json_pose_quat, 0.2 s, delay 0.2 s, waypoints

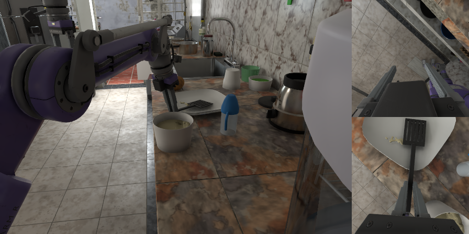R 652 77 54, 27 -1 -96, -5 -100 0, 13. L 458 365 211, 0 0 -100, 0 -100 0, 80. Camera 74 -408 383, 70 57 -43, 63 -78 -2
{"right": {"position": [0.652, 0.077, 0.054], "rotation": [0.003, 0.990, -0.027, 0.139], "gripper": 0.013}, "left": {"position": [0.458, 0.365, 0.211], "rotation": [0.000, -1.000, 0.000, 0.000], "gripper": 0.080}}

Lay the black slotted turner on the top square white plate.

{"right": {"gripper": 0.036}, "left": {"position": [0.458, 0.365, 0.210]}}
